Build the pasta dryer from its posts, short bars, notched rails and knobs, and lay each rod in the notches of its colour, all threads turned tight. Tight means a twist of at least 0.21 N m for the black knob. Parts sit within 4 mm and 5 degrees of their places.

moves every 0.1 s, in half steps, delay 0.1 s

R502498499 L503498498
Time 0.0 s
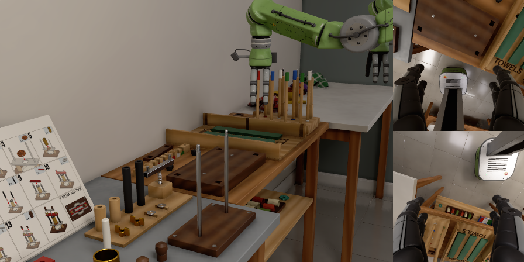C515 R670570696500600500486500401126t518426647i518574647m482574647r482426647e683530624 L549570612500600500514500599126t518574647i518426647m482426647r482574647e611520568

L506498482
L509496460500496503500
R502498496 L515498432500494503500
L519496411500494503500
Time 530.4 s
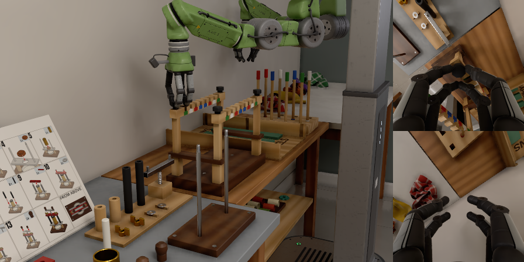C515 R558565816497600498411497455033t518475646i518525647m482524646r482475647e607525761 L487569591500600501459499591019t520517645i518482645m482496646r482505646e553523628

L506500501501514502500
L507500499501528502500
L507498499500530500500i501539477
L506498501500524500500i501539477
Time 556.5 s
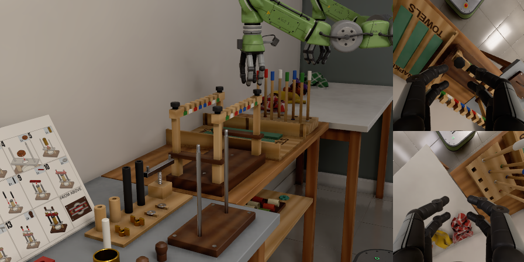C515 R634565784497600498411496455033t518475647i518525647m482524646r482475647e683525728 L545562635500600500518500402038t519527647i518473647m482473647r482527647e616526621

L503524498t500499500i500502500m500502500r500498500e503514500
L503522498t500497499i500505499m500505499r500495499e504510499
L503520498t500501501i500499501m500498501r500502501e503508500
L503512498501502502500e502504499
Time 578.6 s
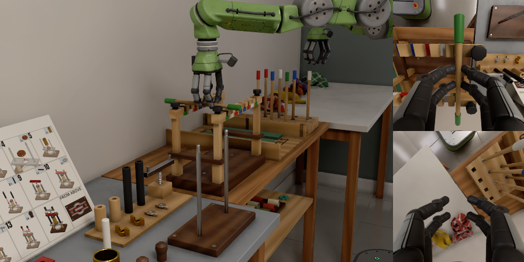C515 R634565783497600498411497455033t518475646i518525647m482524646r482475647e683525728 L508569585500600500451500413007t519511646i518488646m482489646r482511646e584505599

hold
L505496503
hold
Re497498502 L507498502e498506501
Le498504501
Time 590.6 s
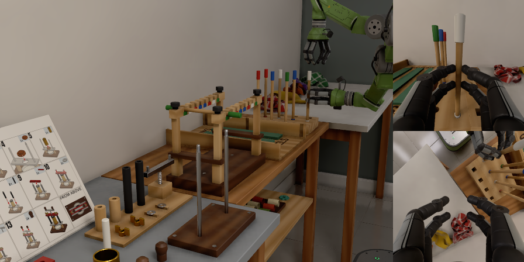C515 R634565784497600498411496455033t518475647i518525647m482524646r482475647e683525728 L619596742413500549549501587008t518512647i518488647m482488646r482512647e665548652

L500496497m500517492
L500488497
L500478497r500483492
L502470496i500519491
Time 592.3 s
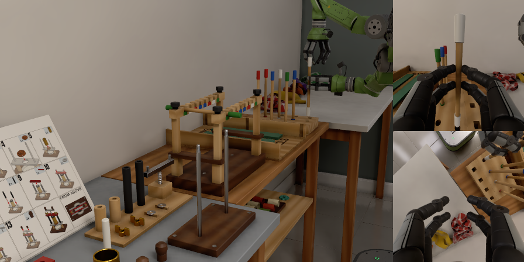C515 R634565784497600498411496455033t518475647i518525647m482524646r482475647e683525728 L618581742413501548548500587007t518511646i518489647m482489646r482511646e663546643

L452452459491500482500
L439444446487500477500
L432442437486500473500
L428446429485500471500
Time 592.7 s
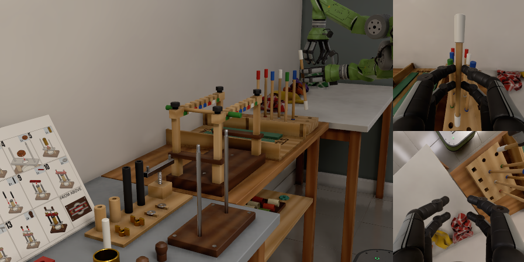C515 R634565784497600498411496455033t518475646i518525647m482524646r482475647e683525728 L608572734414516548549501587007t518511646i518489647m482489646r482511646e660541629

L428452425484500470500e496468437
L428460422482500468500e502484448
L429466421481500466500e504490463
L431472419481500466500e505492481
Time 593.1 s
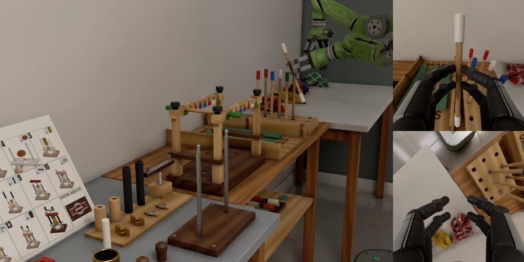C515 R634565784497600498411496455033t518475646i518525647m482524646r482475647e683525729 L593562719421541545549500587007t518511646i518489647m482489646r482511646e659535615

L433474418481500466500e500496500
L433478418481500466500
L434482420481500466500
L434484420480500468500
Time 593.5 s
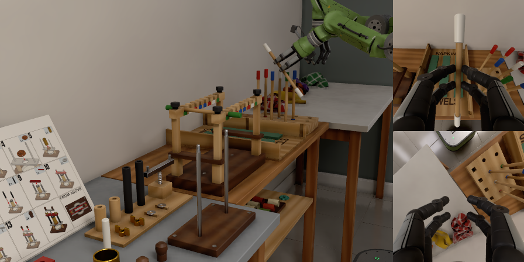C515 R634565784497600498411496455033t518475646i518525647m482524646r482475647e683525729 L578558702434564539550499587007t518511646i518489647m482489646r482511646e659533613

L432484421478500466500
L431486419478500466500t500487494i500520490m500516493r500484493
L430490418481500466500
L429496416481500466500
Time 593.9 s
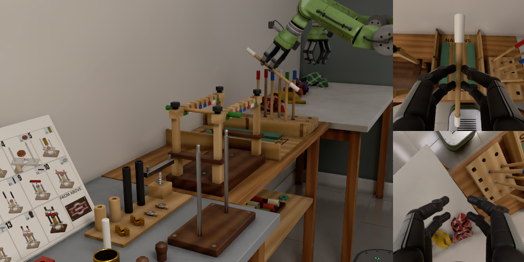C515 R634565784497600498411496455033t518475647i518525647m482524646r482475647e683525729 L564555685452583528550500587006t518511646i518489647m482489646r482511646e650529621

L429498413480500468500
L430500412480500468500
L433504413481500469500
L434506410482500471500
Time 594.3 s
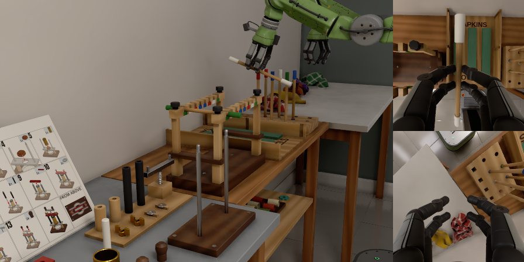C515 R634565784497600498411496455033t518475646i518525647m482524646r482475647e683525728 L549556667474595516550499587006t518511646i518489647m482489646r482511646e632520626

L435508409483500472500
L436508410487500477500
L438510409489500483500
L438510406493498491500
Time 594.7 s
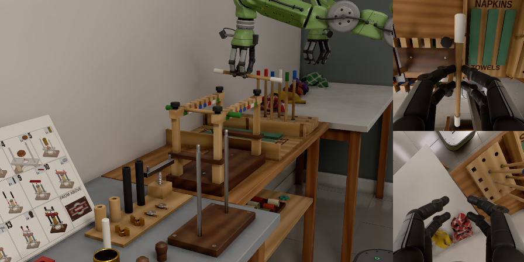C515 R634565784497600498411496455033t518475647i518525647m482524646r482475647e683525728 L536558648495600505550498587006t518511646i518489647m482489646r482511646e613510625

L440510408
L440510408
L440510408498500504500
L440510408
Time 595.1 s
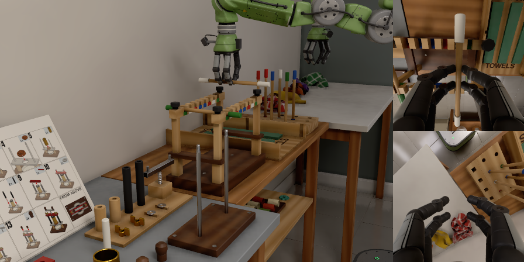C515 R634565784497600498411496455033t518475646i518525647m482524646r482475647e683525728 L523560628500600502549498587006t518511646i518489647m482489646r482511646e599505619

L438512409
L440512412
L444512417
L454508432
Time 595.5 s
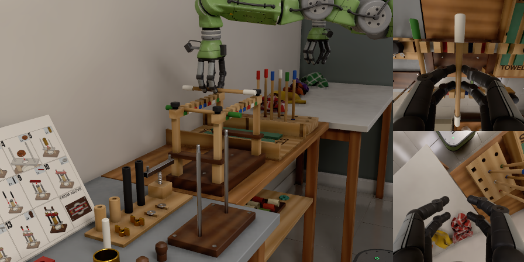C515 R634565784497600498411496455033t518475646i518525647m482524646r482475647e683525728 L510563609501600501549499587006t518511646i518489647m482489646r482511646e587500610

L466506450
L483514475
L495522494
L501518502
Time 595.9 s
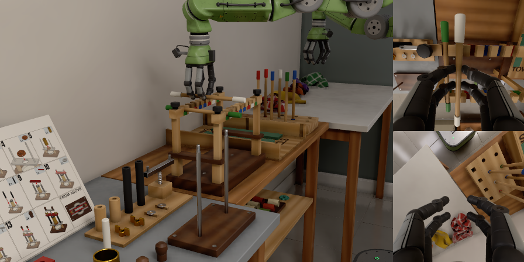C515 R634565783497600498411497455033t518475646i518525647m482524646r482475647e683525728 L502566598500600501549499587006t518511646i518489647m482489646r482511646e579495605

L501506502
hold
hold
hold
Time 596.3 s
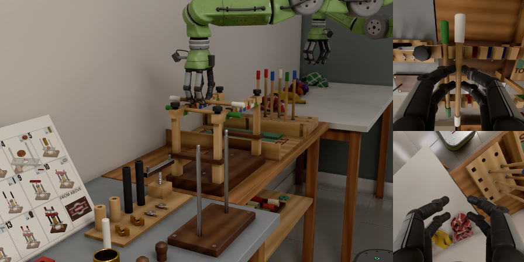C515 R634565784497600498411497455033t518475646i518525647m482524646r482475647e683525728 L501569597499600501549500587006t518511646i518489647m482489646r482511646e579496605

Lt500486493m500515493r500485493
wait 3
L507498502
L508496504
L508496504
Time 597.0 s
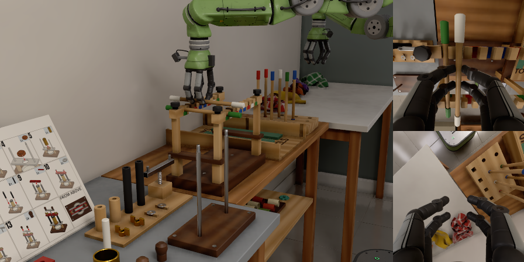C515 R634565783497600498411497455033t518475647i518525647m482524646r482475647e683525728 L502569598499600501549500587006t518511646i518489647m482489646r482511646e579497605

hold
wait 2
L506498501
hold
hold
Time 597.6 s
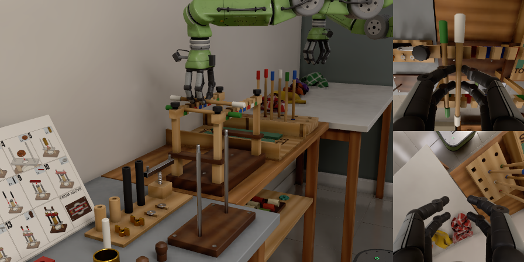C515 R634565783497600498411497455033t518475647i518525647m482524646r482475647e683525728 L502569598499600501549500587006t518511646i518489647m482489646r482511646e580497605

hold
L506504501499500498500
L508510501e497508502
L506512501499500498500
Re497498502 L506516501e497520502
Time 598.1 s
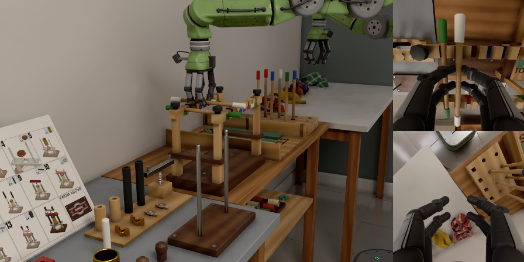C515 R634565783497600498411497455033t518475647i518525647m482524646r482475647e683525728 L502570598500600501549500587006t518511646i518489647m482489646r482511646e579498605

L506514501e500522503
L507518499
L506508501
hold
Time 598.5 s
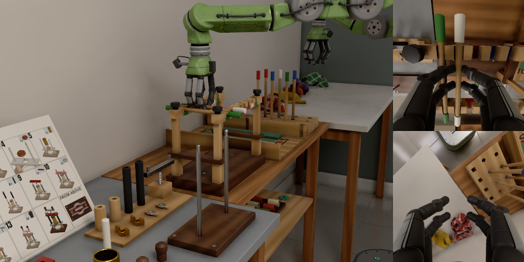C515 R634565783497600498411497455033t518475646i518525647m482524646r482475647e683525728 L503574598500600500549500587006t518511646i518489647m482489646r482511646e579501605

hold
hold
Lt500493497i500511495m500508497r500492497
Lt500501500i500501500m500501500r500499500
Li500499500m500499500r500501500
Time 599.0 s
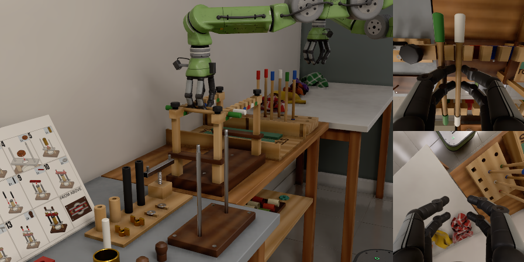C515 R634565783497600498411497455033t518475647i518525647m482524646r482475647e683525728 L503575598500600500549500587007t518511646i518488647m482488646r482512646e579502605

Lt500501500i500499500m500499500r500501500
Lt500502500i500498500m500498500r500502500
L503498500
hold
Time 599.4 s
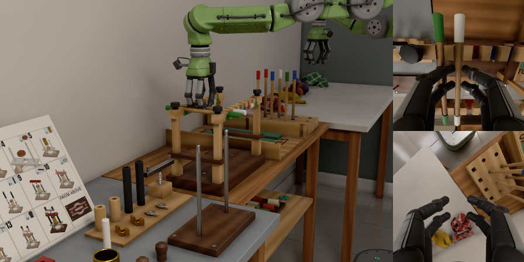C515 R634565783497600498411497455033t518475647i518525647m482524646r482475647e683525728 L503574598500600500549500587012t518514647i518486647m482486646r482514647e579502605

Lm500498500
L506496501t500503500i500494500m500495500r500503500
L504494499i500493500m500493500r500504500
L504494499t500503500i500493499m500493500
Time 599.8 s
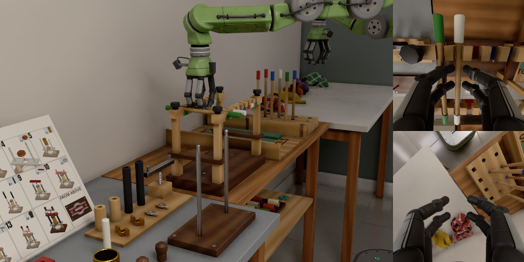C515 R634565784497600498411497455033t518475647i518525647m482524646r482475647e683525728 L503574598500600500549500587016t518516647i518484647m482484646r482516647e579501605

L504492499
Li500495500m500495501
hold
Li500498501
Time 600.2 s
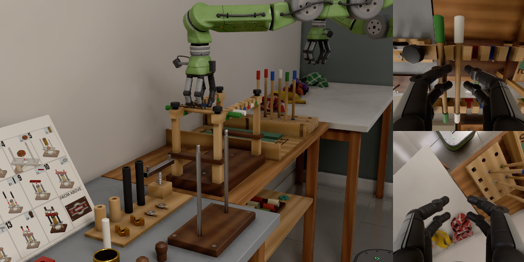C515 R634565784497600498411497455033t518475647i518525647m482524646r482475647e683525728 L502573598500600500549500587023t518518647i518480646m482480646r482518647e579501605

hold
Li500499501
L504488499m500498501
L504470499i500500501e503496500
L510464510498498501500i500501501m500501501
L518472529498498504500i500502500m500503500
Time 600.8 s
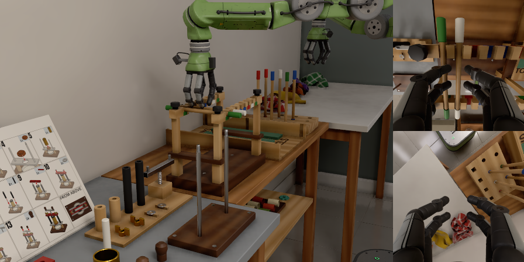C515 R634565783497600498411497455033t518475646i518525647m482524646r482475647e683525728 L502570598500600500549500587023t518518647i518479647m482478647r482518647e579501605

L529482553498498507500
L540482576497496510500
L549482591496494511500i500501500
L554482600496494511500
